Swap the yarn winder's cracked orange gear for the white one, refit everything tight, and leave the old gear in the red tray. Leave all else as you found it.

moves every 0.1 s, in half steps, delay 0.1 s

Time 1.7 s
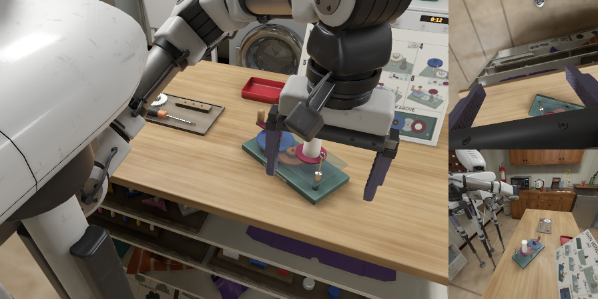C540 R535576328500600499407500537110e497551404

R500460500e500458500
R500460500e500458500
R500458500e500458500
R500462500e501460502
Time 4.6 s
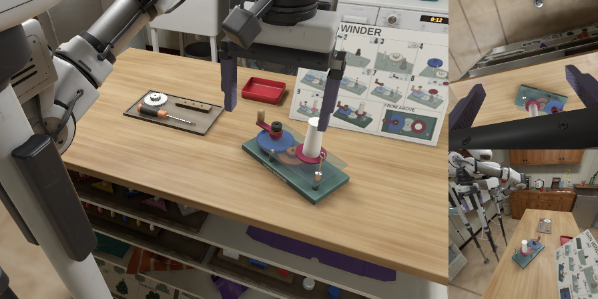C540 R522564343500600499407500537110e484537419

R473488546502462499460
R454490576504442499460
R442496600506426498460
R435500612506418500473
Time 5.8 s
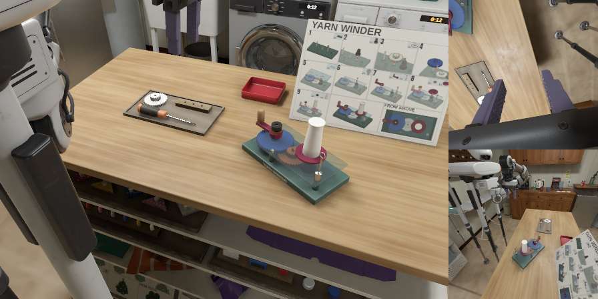C540 R484566406490599503470500405050e411535437

R432520611502416506500
R434524609502416506500
R433528607500416506500
R436532608500416506500
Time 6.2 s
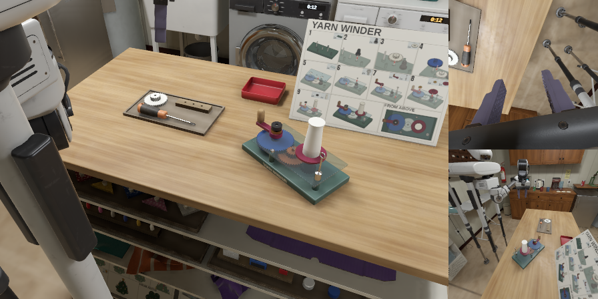C540 R467572432486599493539499408050e391538431

R437536608500416506500
R439542605497416505500
R440548603497416505500
R444556600497416505500
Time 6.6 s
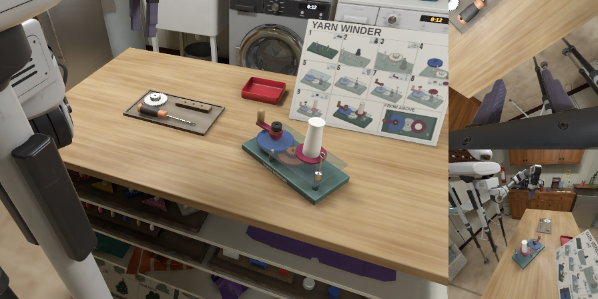C540 R454582454490598482585499448050e381540426

R446562599497416503500
R448570594496418501500
R453580589496418501500
R458590584496416501500
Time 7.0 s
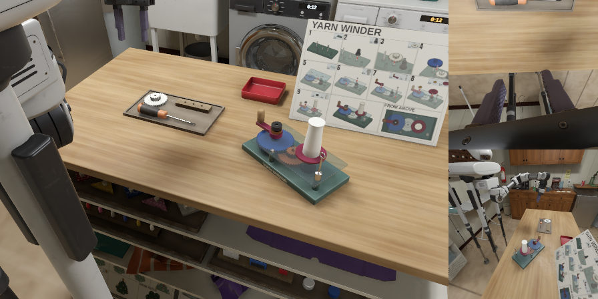C540 R444597473502597475600500507050e377545426

R463598578496416501500
R470608566498416499500
R477616556498416499500
R485622543497416497500e475560498
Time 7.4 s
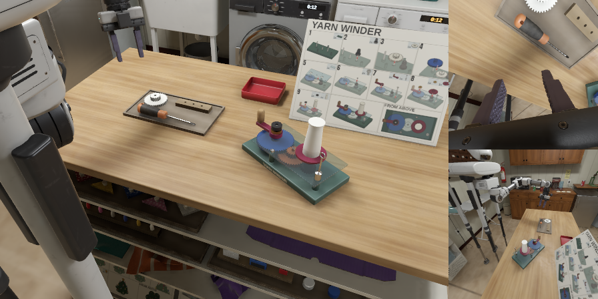C540 R438617485516596477582500558050e373555427

R490622532499420496500e471562493
R497602519499434496500
R503574510499452498500
R503542503500474500500
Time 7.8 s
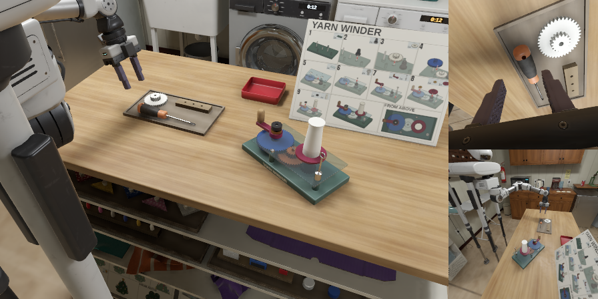C540 R436638489528595486545501589050e369566426

hold
R500502500502500499500
hold
hold
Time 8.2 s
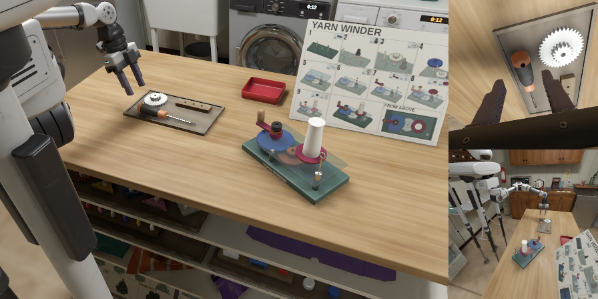C540 R436640489528595487541500591050e368566425

R517518493495500489492
R533538483489498476500
R542552479486498471500
R542552479488498470500
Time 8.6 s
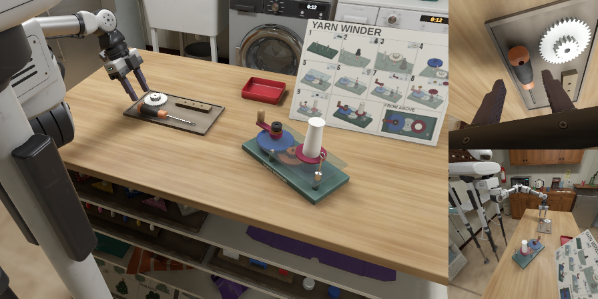C540 R443649486543588480541500591042e367576425

R527546487493498481500
R507538496496500493500
R500528500
R499522498500500500500
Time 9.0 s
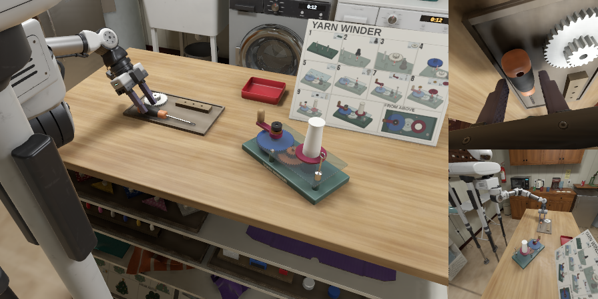C540 R445655485549585478541500591042e367584426

R500512500
R500504500
hold
R500500500500500500460
R500500500500500500460
R500500500500500500460
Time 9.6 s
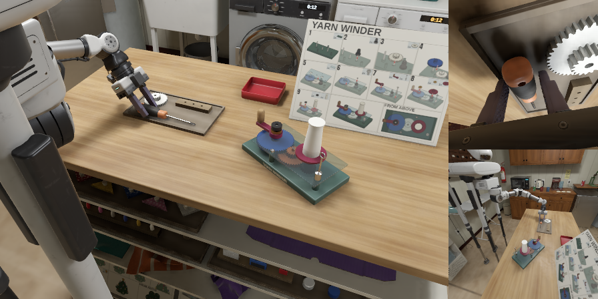C540 R446657485549585478540500592042e367585426

hold
R500500500500500500490
R500500500500500500490
R500500500500500500490
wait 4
R500476500
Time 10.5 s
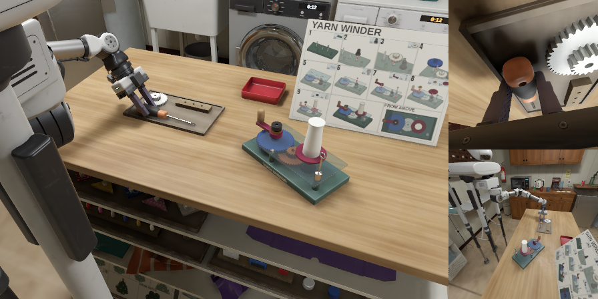C540 R446657485549585479540500592032e367585426

R503452503501504502500
R516440521504520507500
R534442541507538513500
R556442547510550516500
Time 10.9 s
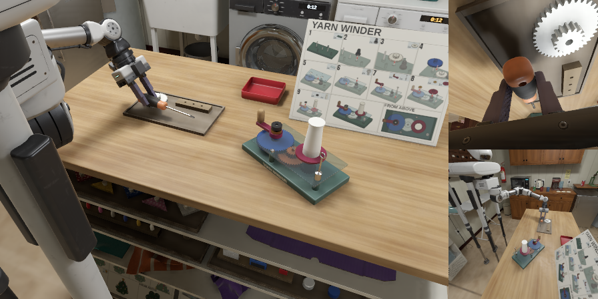C540 R450645491539588474557500582032e374578432

R571442543515556517500
R581442532517558516500
R589446522519558516500
R594452510520558511500
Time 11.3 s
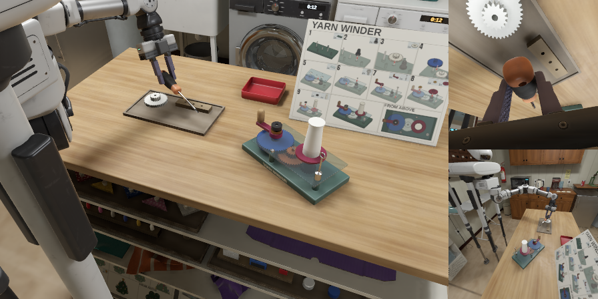C540 R468633497516595473586500551032e397569444

R598456501521558509500
R597458491522556506500
R599460482522556505500
R598462472521556503500
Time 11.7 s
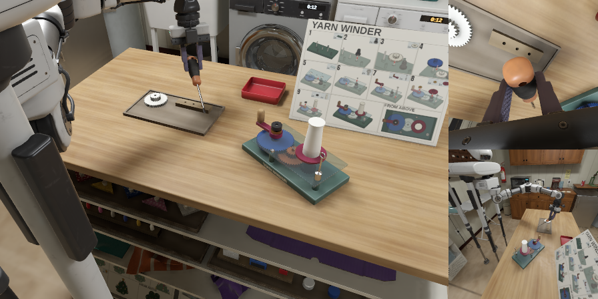C540 R489624494502599485599500511032e414562448

R597464462523556500500
R593466453522556498500
R588466443522558496500
R584468434521558492500
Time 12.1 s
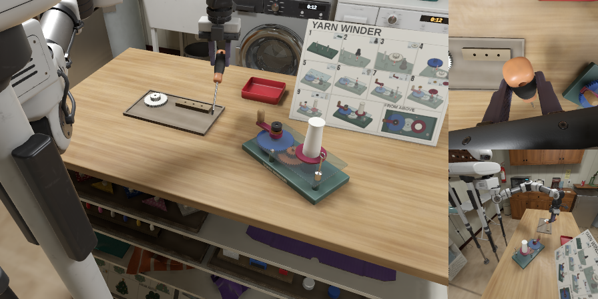C540 R506618485500600500596500474032e424555448

R578470428520558491500
R572470421519560487500
R566470414519564485500
R556472408518566481500
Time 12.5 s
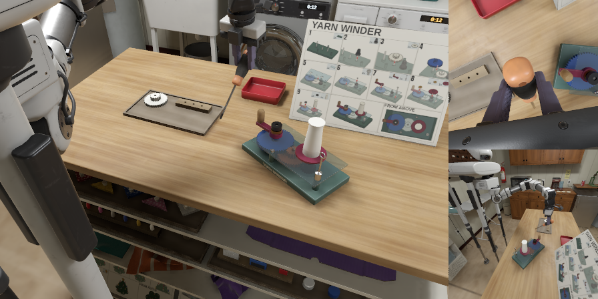C540 R522611468512598513575500434032e426551446

R547474405515566479500
R537474405513566478500
R527476406510568477500
R516478411507568473500e456544507
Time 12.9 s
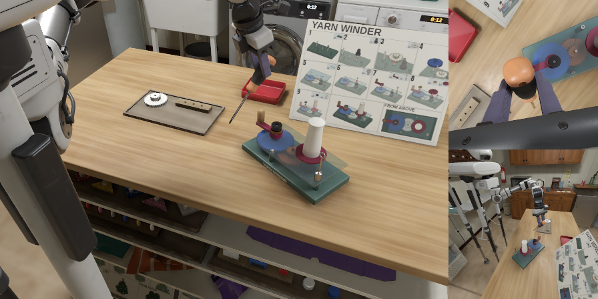C540 R531605448535593513534500406032e420552446

R509480415503568472500
R500482423499568473500
R494484431497568474500
R491488442493568475500
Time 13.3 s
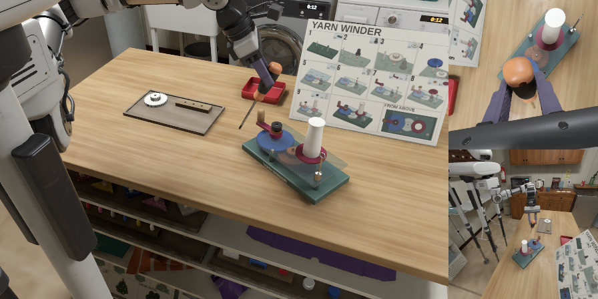C540 R531601430555582488478500402032e411566448

R487490452489568476500
R488490462486568477500
R490492470484568477500
R492496479482568478500
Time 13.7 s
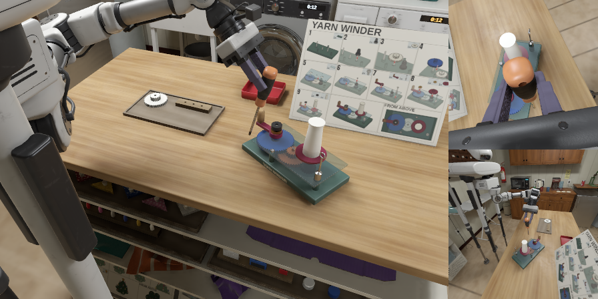C540 R529599423555571457439499421032e411586449

R494500487481566482500
R498506494484556486500
R502508499487542491500
R501506502493522496500
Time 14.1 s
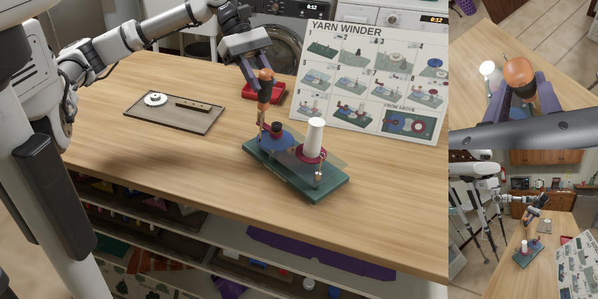C540 R528600421539559429412500452032e422597449

R500502500498508499500
hold
hold
R516506504501498502500
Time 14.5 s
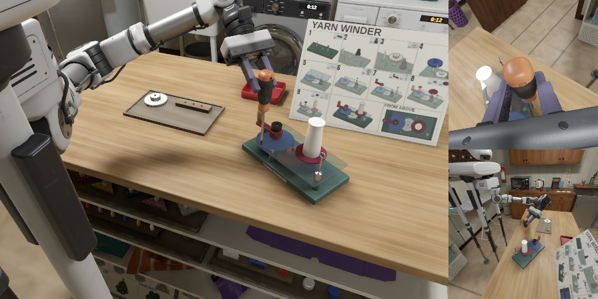C540 R528601421536558427411500455032e424598449

R529512509
R536516509500498500500
R533516508
R521516503500498500500
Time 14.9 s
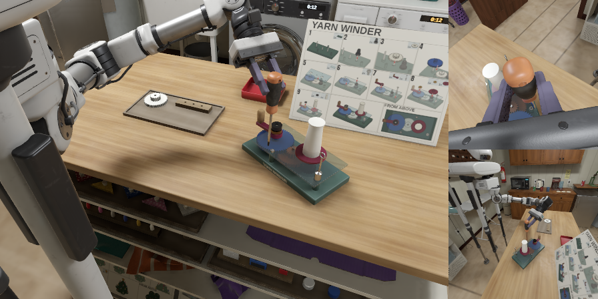C540 R535604423537558428411499454032e429598449

R508516500
R502516499
R500516500
hold
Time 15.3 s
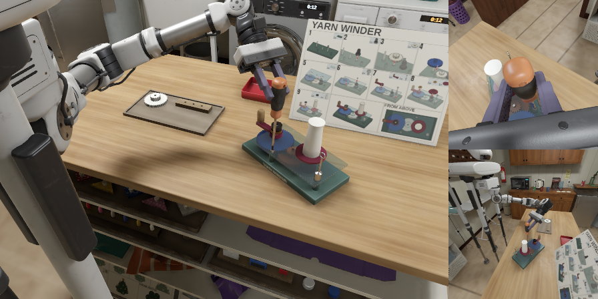C540 R536607423537558428411499454032e430599448

R500504500
hold
hold
R502504499502484499500
R502504499502470499500
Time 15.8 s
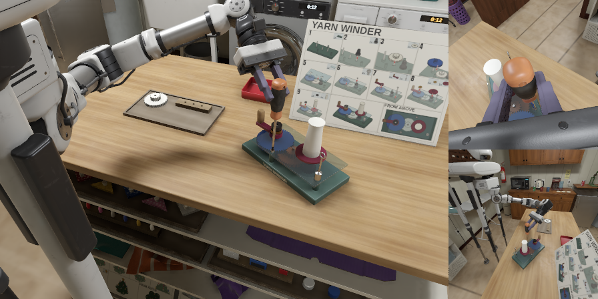C540 R536607423543558431415499447032e428600448

R500504500500462500500
R502504499500462500500
R502504499501462502500
R502506501501464502500
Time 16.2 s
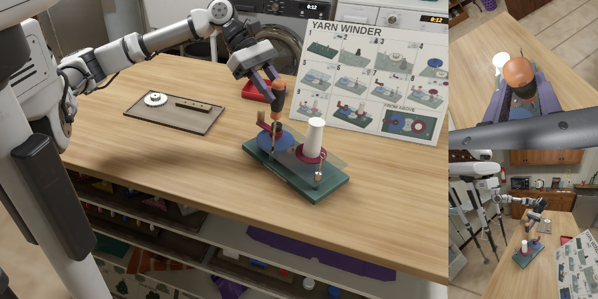C540 R536607423560558445433500426032e417601447

R501506502501464502500
R500506500501462502500
R500506500501462502500
R500506500501462502500
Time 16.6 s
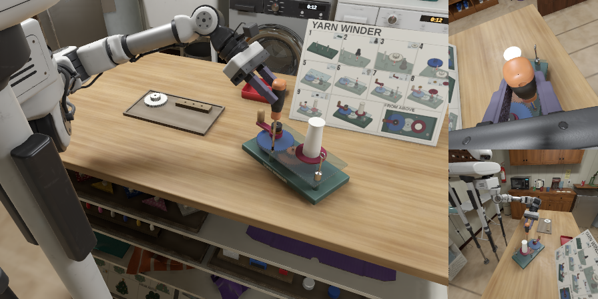C540 R536607423572558461452500412032e408598446

R501508502501462502500
R501508502501464502500
R501508502499464504500
R501508502499464504500
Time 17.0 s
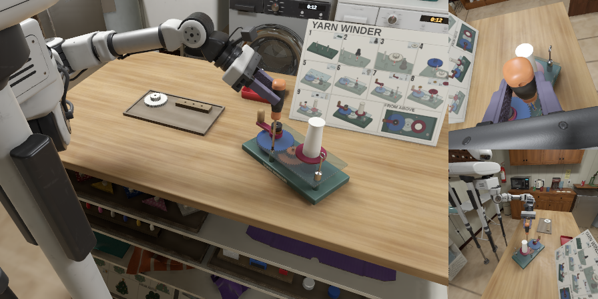C540 R536607423580557484481500402032e402592446

R500508500501478502500
hold
R500508500499498504500
hold
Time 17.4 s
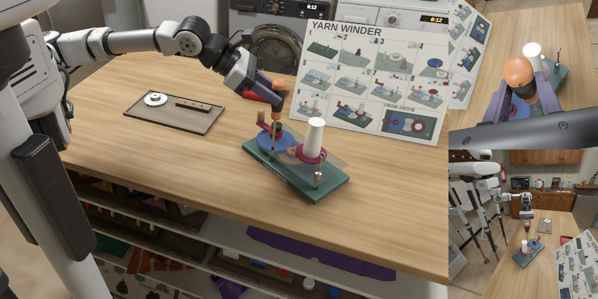C540 R536607423581557490487500401032e402589446

hold
R500508500499512502500
R500506500499520502500
R500502500499516502500
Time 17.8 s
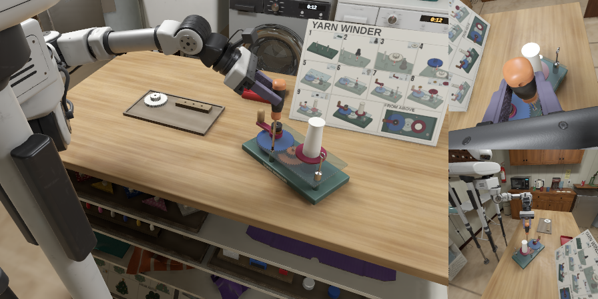C540 R536607423580557483479500402032e402590446

R499498498
R499486498
R502472499501504502500
R515462502501520502500
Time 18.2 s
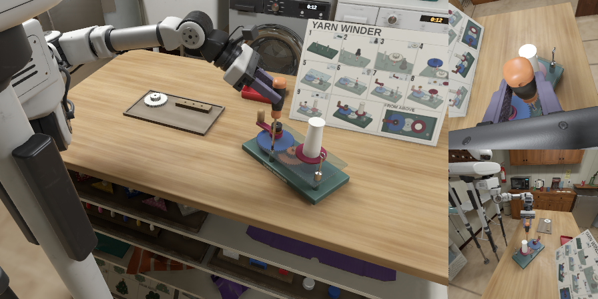C540 R537604423579558481477500403032e403588446

R534460503501540502500
R559468503500558500500
R576480505499568498500
R585494507499572498500
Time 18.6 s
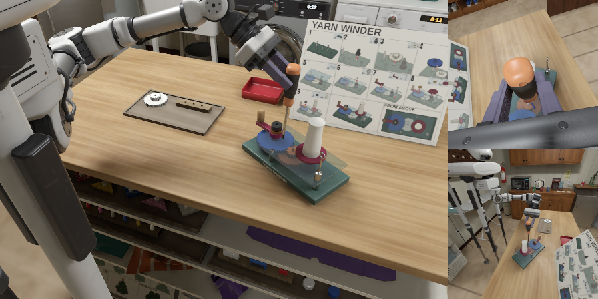C540 R548597424565559452442499419032e424590450

R582504505500570500500
R563514504500558500500
R540522504499542498500
R518516504499522498500
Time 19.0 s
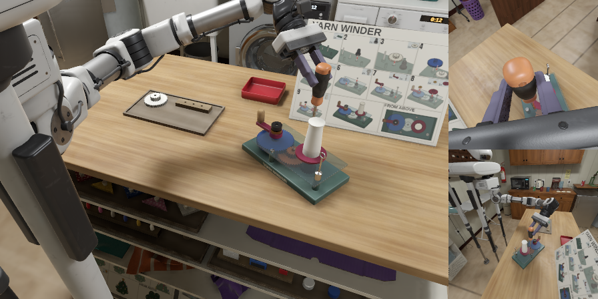C540 R561600425539558428413499451032e453590447

R506506500
R501500502502500499500
hold
R501502502
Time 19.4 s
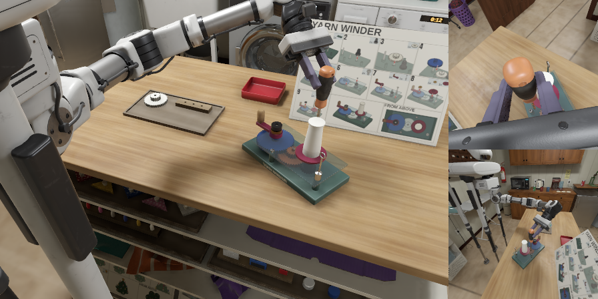C540 R562601425537558427411500454032e456590446

R510514508500502500500
R520524511
R516526506
R508520500500500500500
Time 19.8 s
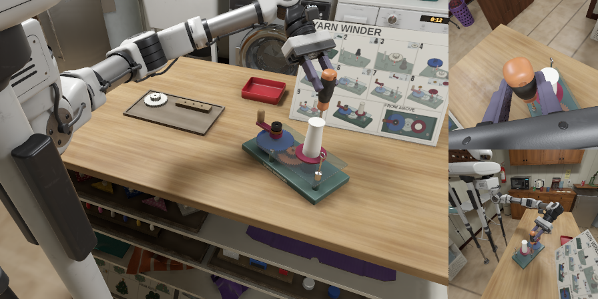C540 R565605426536558427411499455032e459591445

R502516499
R502514499
R500512500
hold
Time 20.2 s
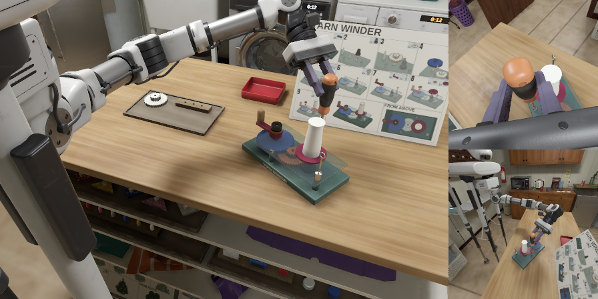C540 R565606426536558427411500455032e459592445

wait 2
R502504499
R502498499
R501496498
R499498498
